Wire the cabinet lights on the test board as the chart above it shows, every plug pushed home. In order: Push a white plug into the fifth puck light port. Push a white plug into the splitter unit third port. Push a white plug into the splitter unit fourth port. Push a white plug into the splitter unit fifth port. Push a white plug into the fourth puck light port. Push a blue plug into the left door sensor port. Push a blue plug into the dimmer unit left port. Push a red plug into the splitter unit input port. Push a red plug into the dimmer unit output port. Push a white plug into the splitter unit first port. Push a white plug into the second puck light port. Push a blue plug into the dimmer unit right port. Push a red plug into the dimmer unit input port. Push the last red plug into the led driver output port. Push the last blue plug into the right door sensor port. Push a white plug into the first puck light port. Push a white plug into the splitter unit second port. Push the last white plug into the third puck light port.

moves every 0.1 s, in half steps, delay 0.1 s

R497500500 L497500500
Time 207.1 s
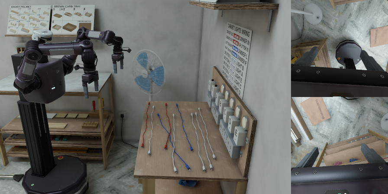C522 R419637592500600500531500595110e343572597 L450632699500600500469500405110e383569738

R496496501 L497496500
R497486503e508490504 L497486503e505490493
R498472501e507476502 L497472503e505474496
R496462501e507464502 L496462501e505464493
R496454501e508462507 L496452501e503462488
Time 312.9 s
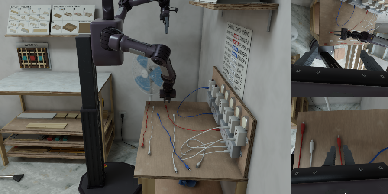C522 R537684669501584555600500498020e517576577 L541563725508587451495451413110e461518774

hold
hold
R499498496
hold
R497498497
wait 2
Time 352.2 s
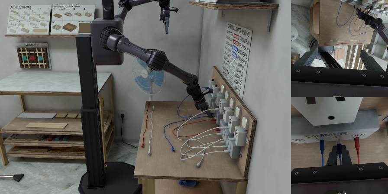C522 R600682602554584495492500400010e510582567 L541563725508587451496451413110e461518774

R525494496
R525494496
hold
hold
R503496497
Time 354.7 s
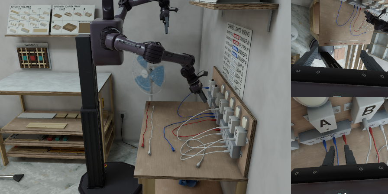C522 R588651599553583483469500405024e506570556 L541563725508587451495451413110e461518774

R397452452500540500500e480476478
R385480446500540503500e484464480
R381500444500540503500e489456483
R381512444498538501500e488456489
R384526444498538501500e495456497
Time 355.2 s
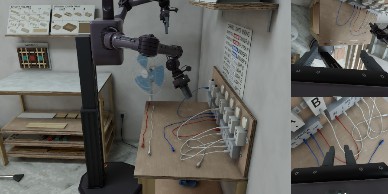C522 R559643585543584466436501423024e500560548 L541563724508587451495451413110e461518774

R385538446498538501500e501458504
R386546448498538501500e500478503
R388550449501538502500e496508495
R388552449500538503500
R389552448498538501500
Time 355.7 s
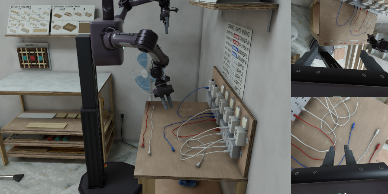C522 R528655571528584453413501450024e497553546 L541563725508587451496451413110e461518774

R390554449500538500500
R390552452500536500500
R393552455500536500500
R401554456500534500500
R428558465501522502500
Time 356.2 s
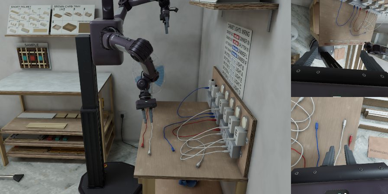C522 R498670558510584446401501483024e491563540 L541563724508587451495451413110e461518774

R461560477501512502500e475538492
R483552488e483536495
R495540494e489528499
R500520500e494514499
R498504501
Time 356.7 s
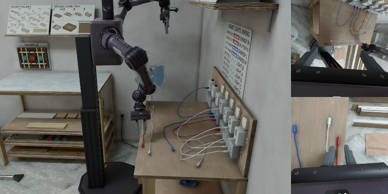C522 R491684553504584445400500492024e485572538 L541563724508587451496451413110e461518774

hold
hold
R500520484e484508493
R505542468e469516487
R504544466e471518490
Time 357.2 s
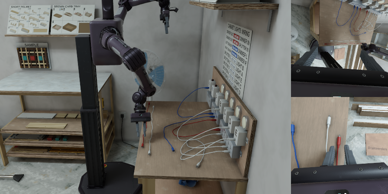C522 R491687551504584446400500492024e483573537 L541563725508587451496451413110e461518774

R502538473e478514492
R499528480e486512498
R500518487e492508499
R499508496
hold
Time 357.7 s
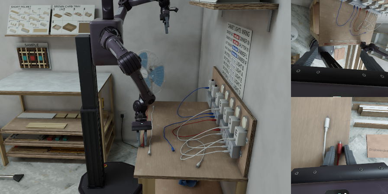C522 R492696545505584446400500492024e477577535 L541563724508587451495451413110e461518774

hold
hold
R497500500500500500476
hold
hold
hold
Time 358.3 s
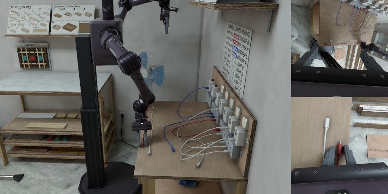C522 R492696545505584446400500492024e477577535 L541563724508587451496451413110e461518774

hold
hold
R500496500
R499476506
R497448512
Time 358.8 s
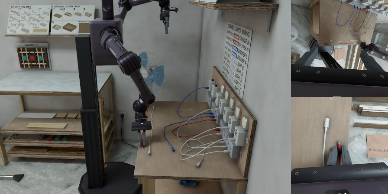C522 R492695545505584446400500492011e477577535 L541563724508587451495451413110e461518774

R502422519499494498500
R509406521499488498500
R516414520500486500500
R521430517498484501500
R522438515498484501500e504482499
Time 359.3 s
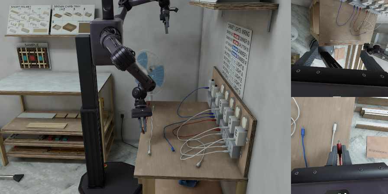C522 R494675550509584447401501484011e470570531 L541563724508587451495451413110e461518774

R523444520500484500500e523468507
R529458523500484500500e547460514
R533466525497484500500e559464519
R533468525497486500500e554466523 Le500498497
R531470526500486500500e549464522
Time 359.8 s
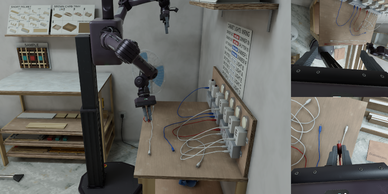C522 R502662555517584448405500469011e477562533 L541563724508587451496451413110e461517775

R548466538500482500500e556466532
R575464558500474500500e569464545
R592468570500470500500e576466557
R597468576500470500500e566466557
R597468576500470500500e552474553
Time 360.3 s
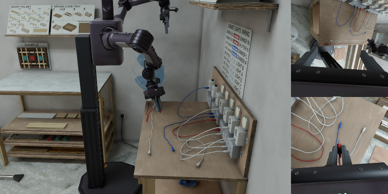C522 R519653569528584453414500450011e494552543 L541563724508587451495451413110e461517774

R596470575500468500500e539482543
R594470573502468499500e534482542
R594472573502470499500e532482543
R596476575502470499500e531488545
R596482575502468499500
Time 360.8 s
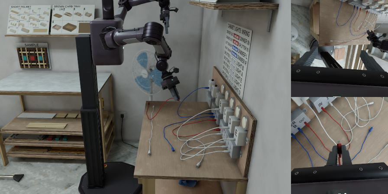C522 R547645590540584463432500426011e506545557 L541563725508587451495451413110e461518774

R597490576502468499500
R597496576500470500500
R596506575500468500500
R593520571502466499500
R581548563502466499500
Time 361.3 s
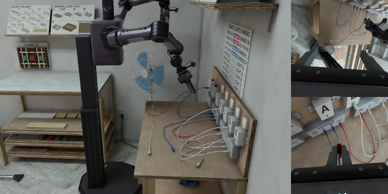C522 R575643612549584476457499410011e514546570 L541563725508587451496451413110e461518774

R564578548502466499500
R547598534502468499500
R536606522500470497500e508582522
R527598512500478497500e501586514
R522584498e501570527
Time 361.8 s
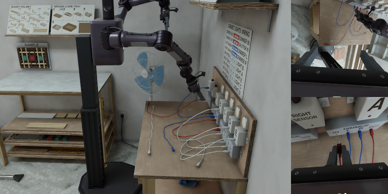C522 R593665626554584492487499401011e520561581 L541563725508587451496451413110e460518774

R516564495502498499500
R511548494
R505530493
hold
hold
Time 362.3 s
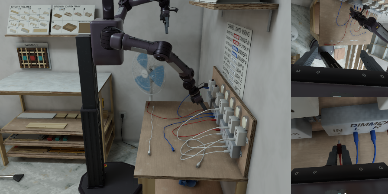C522 R598681626555584495492500400011e520574587 L541563725508587451496451413110e460518774

hold
hold
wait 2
R497500497
hold
hold
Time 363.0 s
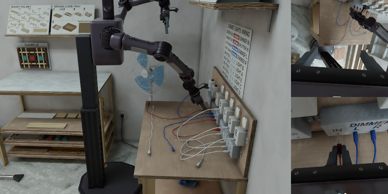C522 R598681626555584495491500400011e519574587 L541563725508587451496451413110e460518774

R500498497
R510498497
R523498497
R522498498
R516498497
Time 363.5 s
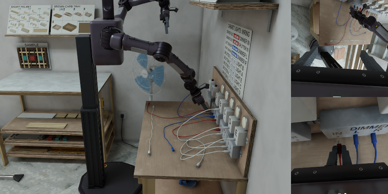C522 R601682625555584495491500400011e520575588 L541563725508587451495451413110e460518774

R513496497
R513496494
R519494495
R523494494
R523494494
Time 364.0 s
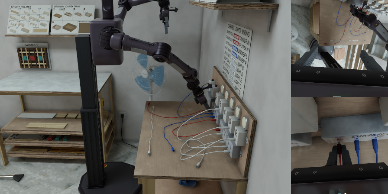C522 R604682625553584495492500400011e520576591 L540563725508587451495451413110e460518774

R519494495
R505496496
R495496497
R493496498
hold
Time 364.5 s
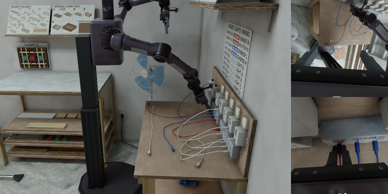C522 R605682625554584495491500400011e520577591 L541563725508587451496451413110e461518774

hold
hold
R495496497500500500510
R495496497500500500509
hold
